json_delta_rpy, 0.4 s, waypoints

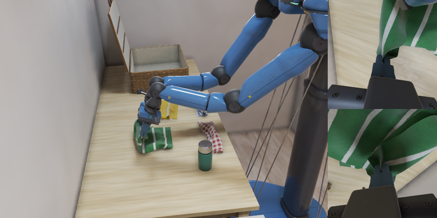R 692 -135 87, 38 0 -93, 60 76 25, 3. L 692 6 124, 37 0 -93, -93 0 -37, 3. Base. Camera 656 1140 926, -5 -86 -52, -99 9 -6

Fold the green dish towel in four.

{"right": {"position": {"x": 0.1, "y": 0.0, "z": -0.3}, "rotation": {"roll": -0.1, "pitch": 0.0, "yaw": 0.0}, "grip": 0.00}, "left": {"position": {"x": 0.0, "y": -1.1, "z": 0.6}, "rotation": {"roll": 0.0, "pitch": -0.1, "yaw": 0.0}, "grip": 0.06}, "base": {"forward": 0.0, "left": -0.1, "turn_left": 0.0}}
